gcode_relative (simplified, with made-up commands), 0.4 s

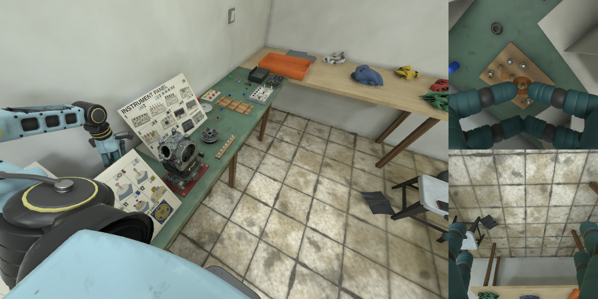R 419 -340 1138, 34 0 -94, 0 100 0, 112, tips 19 -66 131, 19 66 131, -19 66 131, -19 -66 131. L 246 608 940, -5 2 -100, -66 -75 2, 7, tips 18 11 109, 19 -13 109, -19 -6 108, -19 7 108. Base. Head 31 49. Camera 118 42 1465, 56 34 -75, 52 -85 0

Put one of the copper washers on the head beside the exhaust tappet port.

T2 G91 G1 X26.1 Y-9.8 Z45.1 A-0.8 B0.2 C-6.4 S0.0
